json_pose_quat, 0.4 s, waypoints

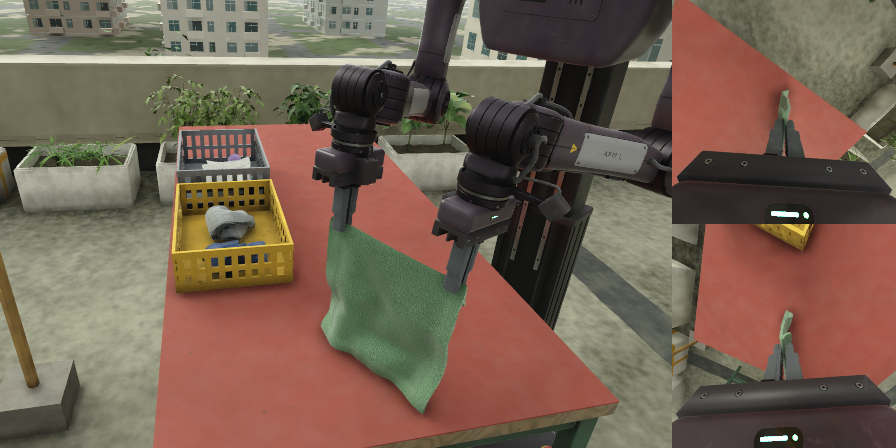R 473 -108 1017, 12 3 -99, -99 2 -12, 4. L 476 109 1017, 12 -4 -99, 99 -2 12, 4. Base. Camera 1001 380 1391, -64 -61 -47, -71 70 5
{"right": {"position": [0.473, -0.108, 1.017], "rotation": [0.055, -0.700, 0.711, -0.033], "gripper": 0.004}, "left": {"position": [0.476, 0.109, 1.017], "rotation": [0.057, 0.714, 0.697, 0.028], "gripper": 0.004}, "base": [0.000, 0.000, 0.000]}

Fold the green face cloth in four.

{"right": {"position": [0.433, -0.107, 0.985], "rotation": [0.075, -0.699, 0.710, -0.053], "gripper": 0.000}, "left": {"position": [0.437, 0.110, 0.985], "rotation": [0.074, 0.711, 0.698, 0.049], "gripper": 0.000}}
